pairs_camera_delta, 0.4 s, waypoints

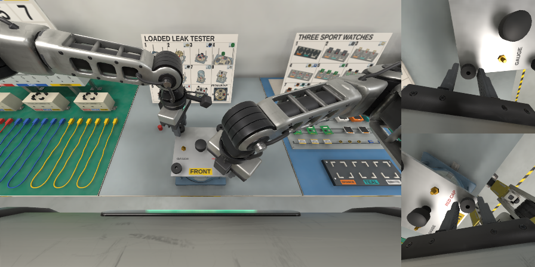R 71 99 385, 0 53 85, 71 59 -37, 39. L -69 -20 459, 0 53 85, -33 80 -50, 39. Base. Head 0 58. Camera 527, 0 -53 -85

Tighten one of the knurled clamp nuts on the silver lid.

R: position x=+0 y=+0 z=+0 | L: position x=+0 y=+0 z=+0 rotation rx=+0.0 ry=+0.1 rz=+0.1 grip=-22 | base forward=+0 left=+0 turn_left=+0.0 | head pan=+0.1 tilt=+0.0
